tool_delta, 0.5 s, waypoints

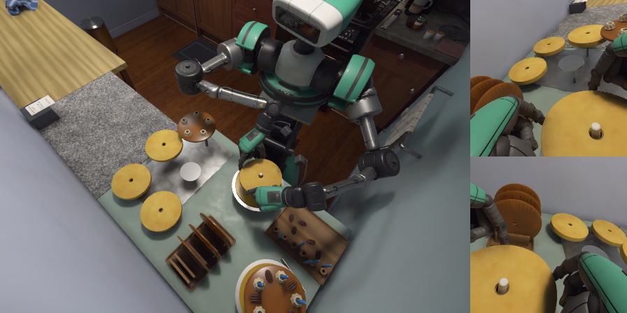R 75 720 381, 12 94 -31, -91 -2 -41, 59, tips 9 -4 124, 14 96 126, 6 43 72, -10 41 64, -21 39 58. L 104 718 266, -4 93 36, 100 1 8, 56, tips 9 2 124, 14 -95 126, 7 -44 72, -10 -40 65, -21 -39 59. Base. Camera 887, 1 87 50, 100 -1 0

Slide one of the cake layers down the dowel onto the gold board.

R478499552500501500498t507502501i501501500m500500500r500500500l501500501 L478502552500500500499t506499502i501500500m500500501r500500500l500500501 B500500500
